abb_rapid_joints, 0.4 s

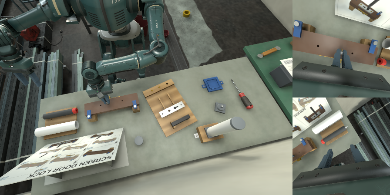R joints 59 72 -36 119 -104 101 48, 436 -363 214, 37 -6 -93, -18 -98 0, 56. L joints 81 5 -84 83 -117 93 86, 503 -42 93, 30 5 -95, 17 -99 0, 7. Torso joints 324. Base. Camera 765 180 740, -39 -1 -92, 5 100 -3
T_ROB_R: MoveAbsJ [58.6,72.5,-36.2,119.3,-104.2,100.7,47.8], vmax, fine, tool0;
T_ROB_R: g_MoveTo 55.8;
T_ROB_L: MoveAbsJ [81.4,5.0,-84.4,83.2,-116.6,92.7,86.1], vmax, fine, tool0;
T_ROB_L: g_MoveTo 6.8;
Set_torso [324.2];
Set_base [0.0,0.0,0.0];

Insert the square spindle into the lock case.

T_ROB_L: MoveAbsJ [81.4,5.1,-84.4,83.3,-116.6,92.7,86.1], vmax, fine, tool0;
T_ROB_L: g_MoveTo 20.6;
